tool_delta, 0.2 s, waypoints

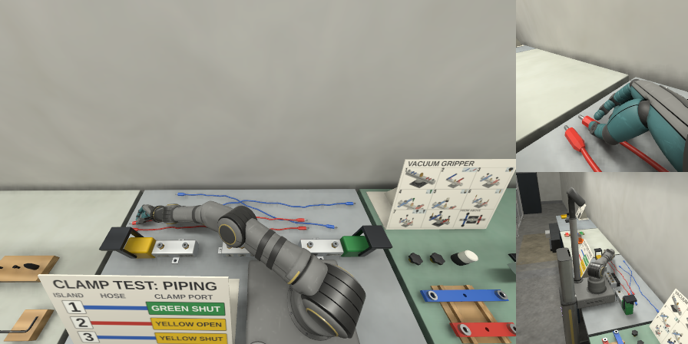R -504 680 326, -71 61 -36, -47 -3 88, 0, tips 13 31 103, 14 49 103, 5 37 62. Base. Camera 700, 0 75 66, 100 0 0

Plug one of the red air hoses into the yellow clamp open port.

R495500508500500500510t499492502i499507502m500500501
